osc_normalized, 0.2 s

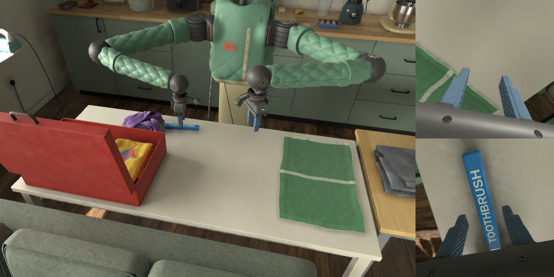R 586 -205 847, 0 0 -100, 99 14 0, 51. L 761 146 1011, 0 0 -100, -87 -50 0, 45. Base. Camera 1752 171 1739, -76 -16 -64, -21 98 1

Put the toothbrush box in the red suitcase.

[0.006, 0.002, -0.098, 0.002, 0.001, 0.009, 0.13, 0.002, 0.001, 0.001, 0.000, 0.000, 0.000, 0.18, 0.000, 0.000, 0.000]
